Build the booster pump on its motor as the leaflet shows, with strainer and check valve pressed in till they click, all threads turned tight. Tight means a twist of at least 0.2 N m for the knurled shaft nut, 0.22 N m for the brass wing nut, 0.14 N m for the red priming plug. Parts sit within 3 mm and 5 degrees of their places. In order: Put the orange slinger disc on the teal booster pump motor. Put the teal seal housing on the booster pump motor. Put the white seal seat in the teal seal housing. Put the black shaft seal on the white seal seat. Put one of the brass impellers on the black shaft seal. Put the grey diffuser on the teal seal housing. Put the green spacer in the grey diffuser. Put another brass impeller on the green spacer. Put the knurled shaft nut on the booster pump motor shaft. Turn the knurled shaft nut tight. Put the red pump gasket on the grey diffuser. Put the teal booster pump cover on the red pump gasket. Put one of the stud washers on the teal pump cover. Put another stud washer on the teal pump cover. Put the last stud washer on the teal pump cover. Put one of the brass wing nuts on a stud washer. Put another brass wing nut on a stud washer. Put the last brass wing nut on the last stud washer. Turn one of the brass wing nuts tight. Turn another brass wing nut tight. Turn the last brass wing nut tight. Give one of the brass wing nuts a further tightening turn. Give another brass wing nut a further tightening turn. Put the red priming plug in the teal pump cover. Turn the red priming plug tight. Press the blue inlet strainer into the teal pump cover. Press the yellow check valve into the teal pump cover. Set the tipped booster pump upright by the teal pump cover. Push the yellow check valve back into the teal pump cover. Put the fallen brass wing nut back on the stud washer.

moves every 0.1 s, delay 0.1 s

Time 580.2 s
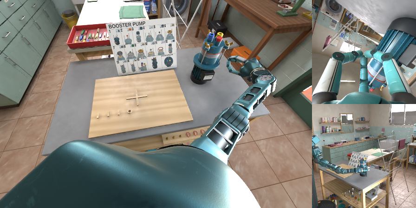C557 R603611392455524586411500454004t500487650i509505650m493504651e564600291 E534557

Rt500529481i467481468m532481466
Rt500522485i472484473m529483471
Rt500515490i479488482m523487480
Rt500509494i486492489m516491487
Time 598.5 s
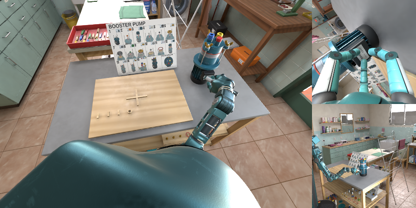C557 R574625369488549587418544464025t500480651i519511652m481511652e530640270 E534557

R497502511t500505499i490494496m508495497
R496503513t500506498i488493495m510494496
R495504514t500501500i494497497m505497498
R495503513t500495502i501500500m499501501
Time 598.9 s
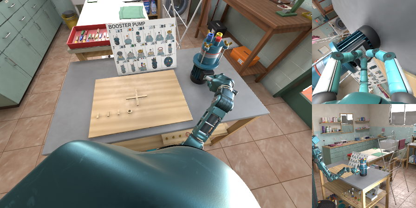C557 R574625371489548587417544465008t500489648i511506649m489506648e530639272 E534557

R495503512t500491505i505503502m494503503
Rt500490506i505503503m493504505
Rt500489506i505503502m492504505
R495503511m492505505
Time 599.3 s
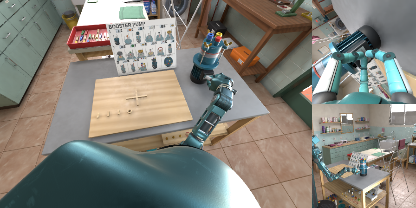C557 R574626373489548587417544465005t500492646i512507650m492504646e530639273 E534557

Ri503502501m491505505
Rt500489506
R495502511t500489506
R496502512m491505505
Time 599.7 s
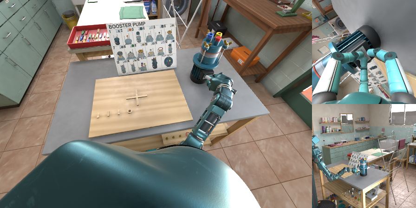C557 R574626373489548587417544465008t500491646i516509651m492505647e530639273 E534557

R496502514t500489506i501501501
R496502515
R496502517
R496502520
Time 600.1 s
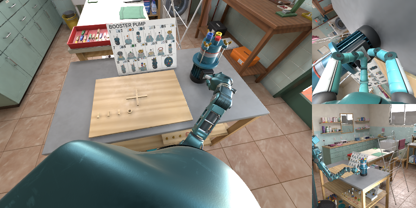C557 R574626374489549587417544465009t500491646i517510652m492505647e530639274 E534557

R495503521
R494503523
R493504524
R492505527
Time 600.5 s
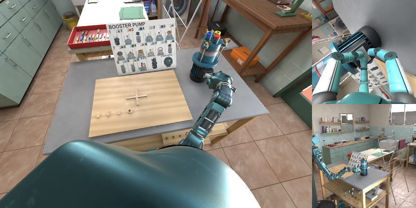C557 R574625377489548587417545465009t500491646i517510652m492505646e531638276 E534557

R491507528
R491510528
R491514528
R490516529i499499499m492505506
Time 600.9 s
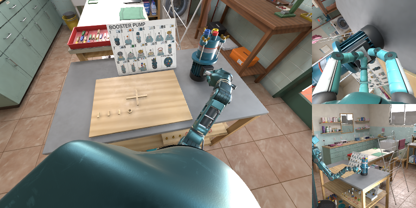C557 R575623381490546588418546467009t500491645i517510652m492505646e532636279 E534557

R489518531t500490507i498499499m492504506
R489519531t500491506i496498498m494504505
R489521532t500492506i495497498m495503504
R489521531t500493506m496503504
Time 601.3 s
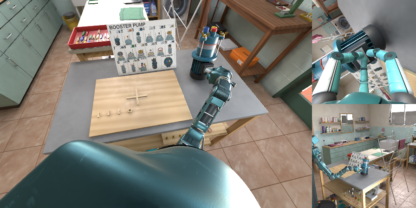C556 R575621384490546588418546467004t500492644i513507649m493504645e532635282 E534557

R489522529
R490523526i504503504m495503505
R492522521t500492506i503502502m494503505
R499506513t500492504i508505504m491505505
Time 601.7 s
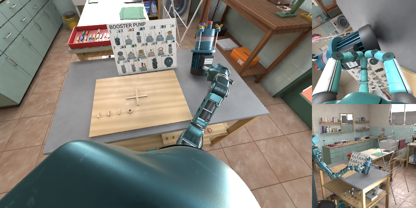C557 R572625389488548587418544465007t500487648i510506649m490506648e532633283 E534557

R501504501t500493503i514508507m492505504
R503499498t500495502i508505504
Ri503502501
Rm499500500
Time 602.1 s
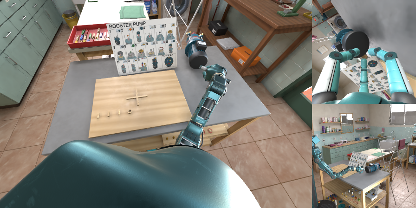C557 R572626391488548587418544464026t500479653i519511653m482510653e532632283 E534557

R499500500
R499499500
R499499500
R499497501e500497500
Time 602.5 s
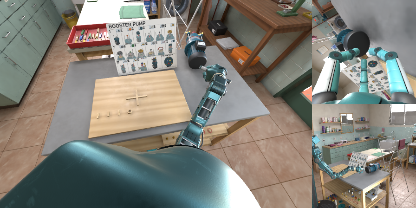C557 R572626390488549587418544464027t500478653i519511653m481511653e532632283 E534557

R499493501e500493500
R499489500e500488500
R499485500e500485500
R500481500e500482500
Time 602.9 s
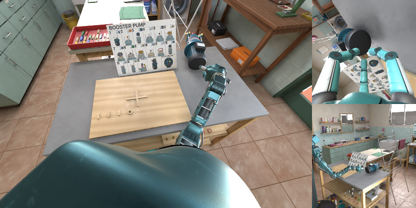C557 R572626390488549587418544464027t500478653i519511653m481511653e532632283 E534557

R500478500e501480501
R500475500e501478501
R500476500e501478501
R500478500e500479500
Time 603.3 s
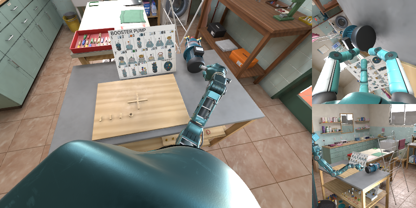C557 R572625390488549587418544464027t500478653i519511653m481511653e532632283 E534557

R500480500e500480500
R500480500e500480500
R500481500e500480499
R500480500e500479500
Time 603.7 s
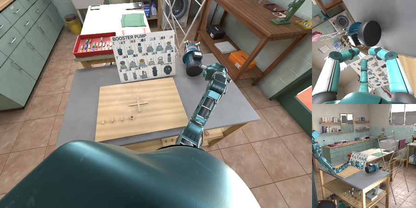C557 R572624391488549587418544464027t500478653i519511653m481511653e532632284 E534557

R500478500e500479500
R500479500e500479500
R500480500e500479499
R500479500e500479499
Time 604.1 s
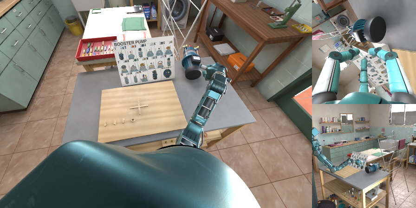C557 R572624391488549587418544464027t500478653i519511653m481511653e532632284 E534557

R500479500e500479500
R500478500e500479500
R500479500e500479500
R500480500e500479500
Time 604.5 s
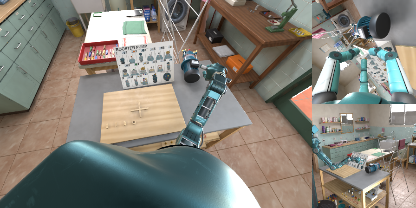C557 R572625391488549587418544464027t500478653i519511653m481511653e532632284 E534557

R500479500e500479500
R500479499e500479500
R500478500e500479500
R500480500e500479500
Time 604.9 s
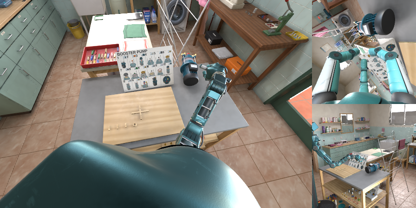C557 R572624390488549587418544464027t500478653i519511653m481511653e532632283 E534557

R500480500e500479500
R500480500e500479500
R500478500e500479500
R500479500e500479500
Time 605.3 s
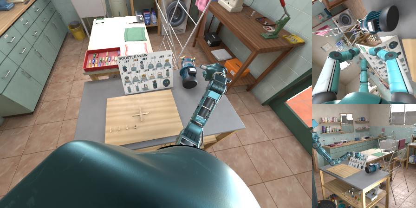C557 R572625390488549587418544464027t500478653i519511653m481511653e532632283 E534557

R500479500e500479500
R500479500e500479500
R500479500e500479500
R500479500e500479500
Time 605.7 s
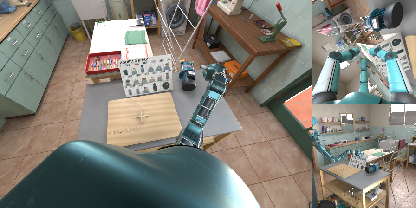C557 R572625391488549587418544464027t500478653i519511653m481511653e532632283 E534557

R500480500e500479499
R500483500e499480499
R500487500e499483498
R500491500e499488499
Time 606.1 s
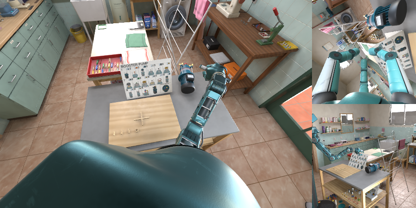C557 R572625391488549587418544464027t500478653i519511653m481511653e532632283 E534557

R500495500
hold
hold
R500499500
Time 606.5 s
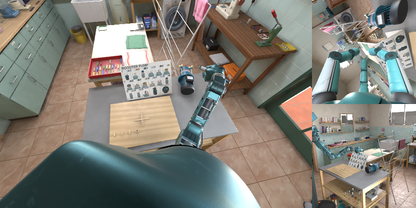C557 R572626391488549587418544464027t500478653i519511653m481511653e532632283 E534557

R499499499500500502500
R497500499501500505500
R496501498501500507500
R495501497502500510500
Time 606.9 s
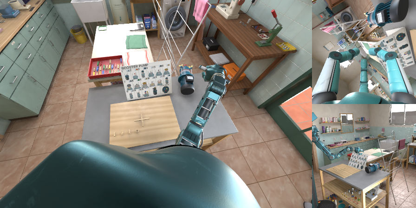C557 R571626390486547587416540465027t500478653i519511653m481511653e532632283 E534557

R494500497503501514500
R493500497503502517500
R492500496503502520500
R492500494503502523500
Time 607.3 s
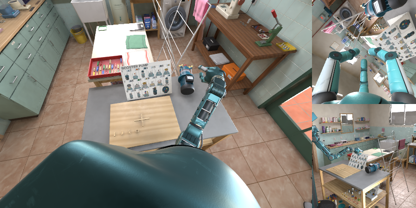C557 R568626389478540589408523467027t500478653i519511653m481511653e532633281 E534557

R493499493504503526500
R494498493504504528500
R495497493504505530500
R497497492504506532500
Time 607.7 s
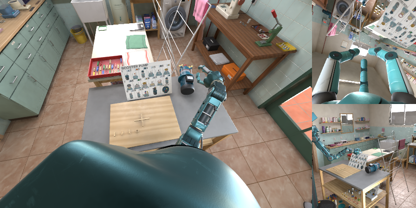C557 R565626387471527592404492472027t500478653i519511653m481511653e531635279 E534557

R500498491504508534500
R503498490504509535500
R505499490503510537500
R508501489502512538500
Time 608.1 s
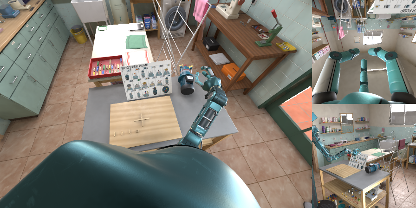C557 R565624382474504597420443481027t500478653i519511653m481511653e530637275 E534557

R511504487502513538500
R513507486501514538500
R514510485501516539500
R515514483499517539500
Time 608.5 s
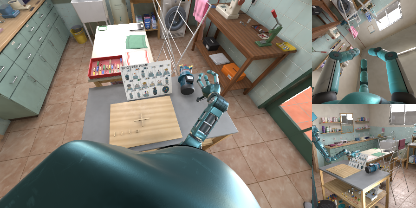C557 R571626377495493600461408492027t500478653i519511653m481511653e529639271 E534557

R515518481498517538500
R515521480497518536500
R513525478496519535500
R511527476496520534500
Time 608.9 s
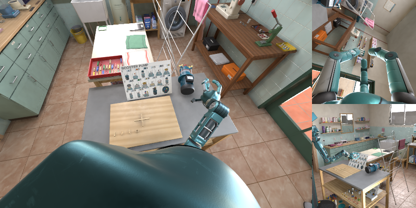C557 R578634369524502597514401499027t500478653i519511653m481511653e527642267 E534557

R508529475495520533500
R506529474494519531500
R503530473493519529500
R500529472492519527500
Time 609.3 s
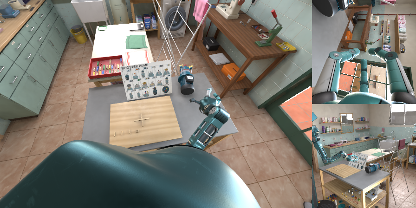C557 R582647357544526586557418496027t500478653i519511653m481511653e525643263 E534557

R497528472492518525500
R495525473492516523500
R493523474492515521500
R492520475492514518500
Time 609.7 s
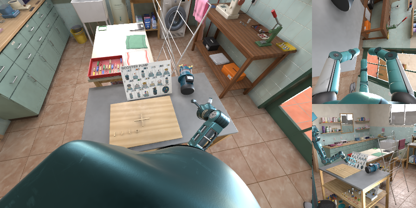C557 R580660345550553569580442487027t500478653i519511653m481511653e524645260 E534557

R492518478493513516500
R492515481494511514500
R493512483494509511500
R494510486495507509500
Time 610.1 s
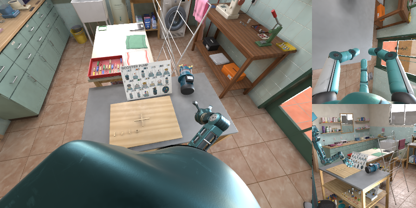C557 R577668335547570554588459476027t500478653i519511653m481511653e522645257 E534557

R495507489496506507500
R496505492497504505500
hold
hold
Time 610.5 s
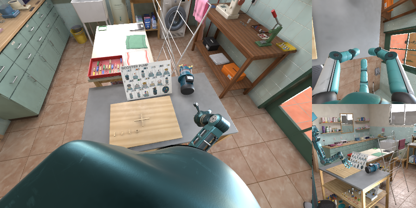C557 R575671331544577546590466472027t500478653i519511653m481511653e522646256 E534557

R500500500
B494500500
B480500500
B465500500
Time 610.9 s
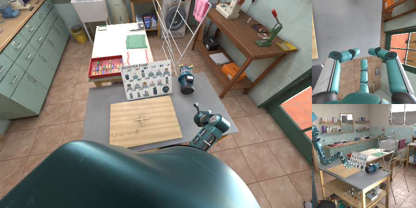C557 R574671330544577546590466472027t500478653i519511653m481511653e521646256 E534557

B457500501
B459500501
B471500501
B487500499
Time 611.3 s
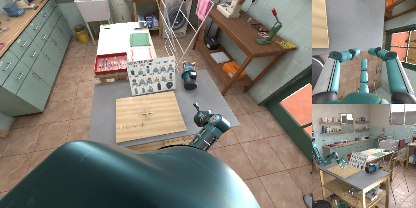C557 R575670332544576547589466472027t500478653i519511653m481511653e524646260 E534557

B498500493
B502500482
B501500470
R499498496500501500500 B500500458
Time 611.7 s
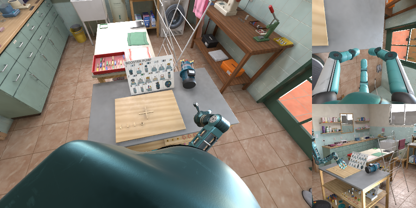C557 R574671330544577546590466472027t500478653i519511653m481511653e521646255 E534557

B500500448
B500500440
B500500433
R502502503 B500500427
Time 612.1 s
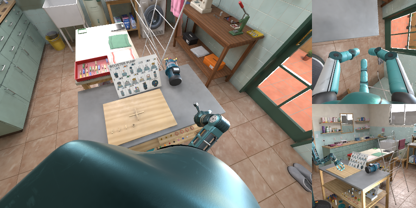C557 R575670331545577546589466471027t500478653i519511653m481511653e522646258 E534557

B500500422
B500500420
B500500419
B500500421
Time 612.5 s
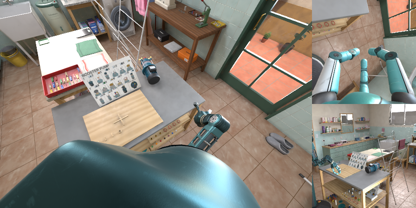C557 R575671331544577546589466471027t500478653i519511653m481511653e521646257 E534557

R500500500 B500500424
B500500430
B500500436
B500500444
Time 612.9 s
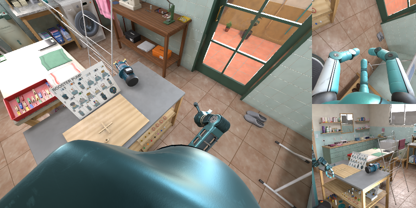C557 R575671330544577546589466471027t500478653i519511653m481511653e521646257 E534557

B500500453
R499500501 B500500464
B500500476
B500500488
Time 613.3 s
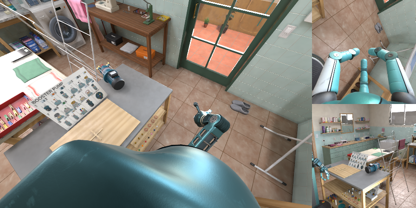C557 R575671331544577546589466471027t500478653i519511653m481511653e521646257 E534557

R499500501 B502500497
B506500500
B512500501
B518500500
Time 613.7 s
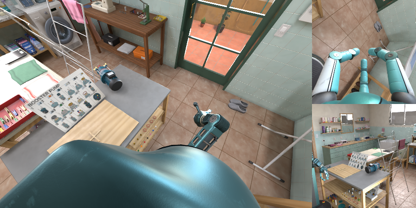C557 R575670331544577546589466471027t500478653i519511653m481511653e522646257 E534557

R501501502 B525500500
B531500500
B536500500
B541500500
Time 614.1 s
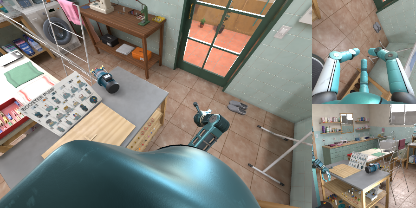C557 R575670331544577546589466471027t500478653i519511653m481511653e521646255 E534557

B546500500
B551500500
B556500500
B560500500
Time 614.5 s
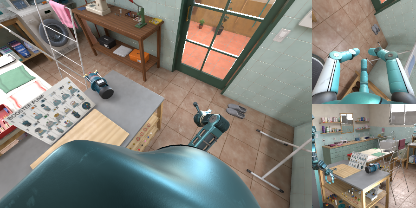C557 R575670331544577546589466471027t500478653i519511653m481511653e520646254 E534557

B564500500
B567500500
B569500500
B571500500
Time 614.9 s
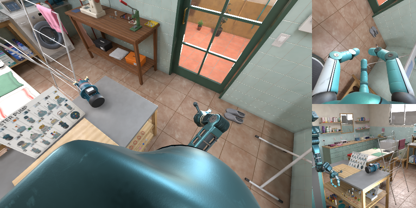C557 R575670331544577546589466471027t500478653i519511653m481511653e520646253 E534557

B573500500
B575500500
B575500500
B575500500
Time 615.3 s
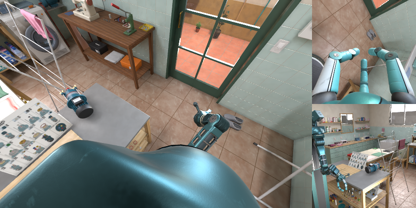C557 R575671331544577546589466471027t500478653i519511653m481511653e519646253 E534557

B575500500
B574500500
B573500500
B571500500
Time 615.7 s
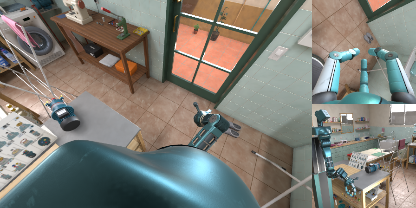C557 R575671331544577546589466471027t500478653i519511653m481511653e519646253 E534557

B569500500
B566500500
B562500500
B559500500
